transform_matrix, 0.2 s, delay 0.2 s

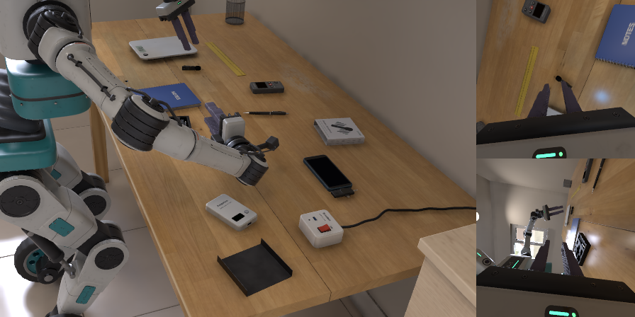R 403 -242 135, 0 100 -1, 0 -1 -100, 31. L 533 300 96, 36 -10 -93, -84 -48 -27, 31. Base. Camera -44 -1381 817, 35 75 -55, 92 -38 7
right matrix: 1.000 -0.001 0.001 0.403 -0.001 -0.005 1.000 -0.242 -0.001 -1.000 -0.005 0.135; gripper: 0.031
left matrix: 0.413 -0.837 0.359 0.533 -0.874 -0.475 -0.102 0.300 0.256 -0.271 -0.928 0.096; gripper: 0.031
base: 0.000 0.000 0.000

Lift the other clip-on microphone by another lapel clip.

right matrix: 1.000 -0.001 0.001 0.386 -0.001 -0.004 1.000 -0.256 -0.001 -1.000 -0.004 0.135
left matrix: -0.106 -0.994 0.040 0.526 -0.982 0.098 -0.164 0.312 0.159 -0.057 -0.986 0.089
